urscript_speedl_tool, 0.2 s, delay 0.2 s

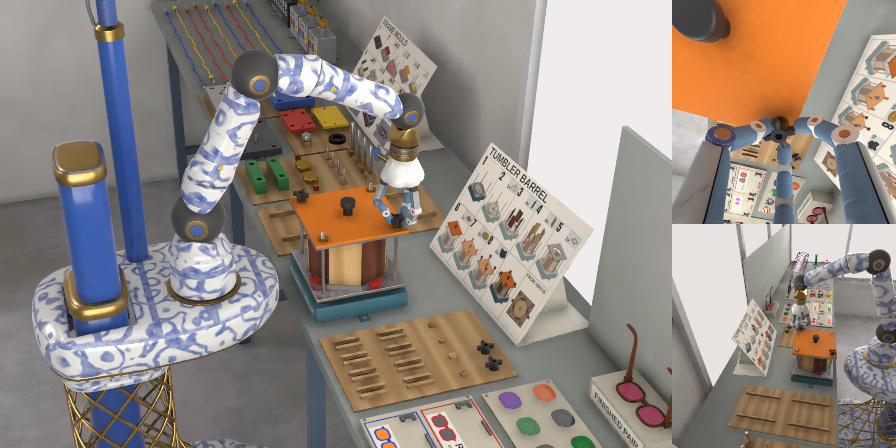R 141 1125 1832, -2 100 -1, 100 2 8, 27, tips 0 -21 147, 19 10 145, -18 11 146. Base. Camera 1349, 0 53 85, 100 0 0

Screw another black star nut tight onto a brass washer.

speedl(in_tool([0.001, 0.012, -0.006, -0.04, 0.03, -0.08]), a=5)
rq_move(191)
set_thumb([0.000, -0.029, -0.001])
set_index([0.022, 0.015, 0.000])
set_middle([-0.027, 0.016, 0.001])
set_base([0.000, 0.000, 0.00])
